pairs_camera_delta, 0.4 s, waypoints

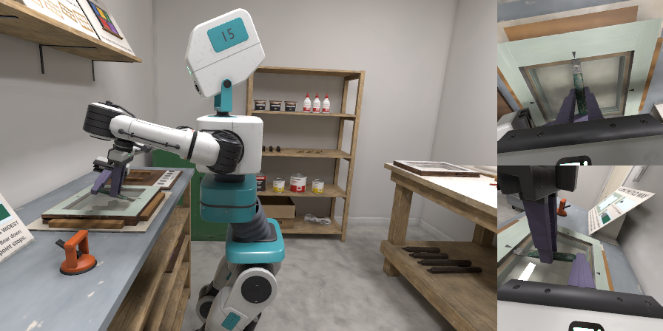R -565 91 1087, -7 59 -80, -96 -26 -11, 0. L -494 100 1094, -26 95 19, 6 21 -98, 22. Base. Camera 412, 4 -98 -21

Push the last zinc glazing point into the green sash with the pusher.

R: position x=+21 y=+9 z=-1 rotation rx=+0.7 ry=-2.6 rz=-1.8 | L: position x=+13 y=+3 z=+2 rotation rx=+0.1 ry=+0.5 rz=-1.7 grip=-22 | base forward=+0 left=+0 turn_left=+0.0
